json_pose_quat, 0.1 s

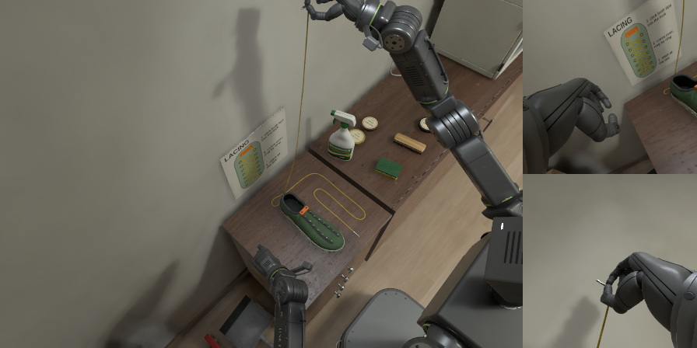R 692 -108 841, 80 49 -34, 47 -15 87, 0, tips 15 32 90, 16 44 92, 5 38 55, -8 36 49, -18 34 44. L 535 237 253, 28 -21 -94, -96 0 -28, 5, tips 14 -26 91, 15 -52 92, 5 -36 62, -8 -34 56, -18 -33 50. Base. Camera 256 398 1295, 41 -29 -86, -71 -70 -10
{"right": {"position": [0.692, -0.108, 0.841], "rotation": [0.178, 0.529, 0.626, 0.545], "gripper": 0.000, "thumb": [0.015, 0.032, 0.090], "index": [0.016, 0.044, 0.092], "middle": [0.005, 0.038, 0.055], "ring": [-0.008, 0.036, 0.049], "little": [-0.018, 0.034, 0.044]}, "left": {"position": [0.535, 0.237, 0.253], "rotation": [0.026, -0.686, 0.706, -0.174], "gripper": 0.005, "thumb": [0.014, -0.026, 0.091], "index": [0.015, -0.052, 0.092], "middle": [0.005, -0.036, 0.062], "ring": [-0.008, -0.034, 0.056], "little": [-0.018, -0.033, 0.050]}, "base": [0.000, 0.000, 0.000]}

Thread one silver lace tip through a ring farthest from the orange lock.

{"right": {"position": [0.691, -0.106, 0.841], "rotation": [0.178, 0.529, 0.626, 0.544], "thumb": [0.016, 0.034, 0.089], "index": [0.017, 0.041, 0.090], "middle": [0.005, 0.037, 0.057], "ring": [-0.008, 0.035, 0.050], "little": [-0.018, 0.034, 0.045]}, "left": {"position": [0.535, 0.239, 0.253], "thumb": [0.014, -0.027, 0.091], "little": [-0.017, -0.033, 0.050]}}
